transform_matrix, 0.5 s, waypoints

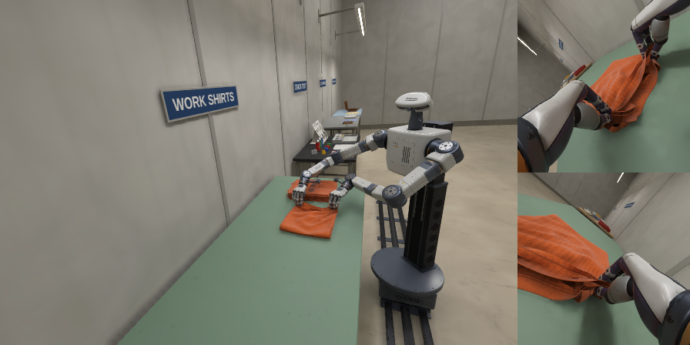R 700 -220 47, 32 33 -89, 61 64 46, 2, tips 16 34 125, 23 51 126, 4 52 126, -13 48 122, -27 49 109. L 541 -100 45, 41 13 -90, -86 -28 -43, 0, tips 15 -36 126, 21 -49 125, 7 -50 126, -12 -48 122, -28 -49 109. Base. Camera 1280 1080 795, -23 -92 -33, -95 28 -11
right matrix: -0.720 0.614 0.322 0.700 0.694 0.639 0.332 -0.220 -0.002 0.462 -0.887 0.047; gripper: 0.002; thumb: 0.016 0.034 0.125; index: 0.023 0.051 0.126; middle: 0.004 0.052 0.126; ring: -0.013 0.048 0.122; little: -0.027 0.049 0.109
left matrix: 0.308 -0.857 0.414 0.541 -0.951 -0.279 0.131 -0.100 0.003 -0.434 -0.901 0.045; gripper: 0.000; thumb: 0.015 -0.036 0.126; index: 0.021 -0.049 0.125; middle: 0.007 -0.050 0.126; ring: -0.012 -0.048 0.122; little: -0.028 -0.049 0.109
base: 0.000 0.000 0.000

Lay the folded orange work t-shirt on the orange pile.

right matrix: -0.720 0.613 0.324 0.700 0.694 0.638 0.335 -0.220 -0.001 0.466 -0.885 0.045; gripper: 0.000; thumb: 0.019 0.071 0.109; index: 0.018 0.031 0.117; middle: 0.005 0.040 0.121
left matrix: 0.308 -0.857 0.414 0.541 -0.951 -0.279 0.130 -0.100 0.004 -0.434 -0.901 0.040; thumb: 0.019 -0.073 0.108; index: 0.019 -0.030 0.116; middle: 0.005 -0.041 0.120; ring: -0.012 -0.048 0.121; little: -0.027 -0.049 0.109
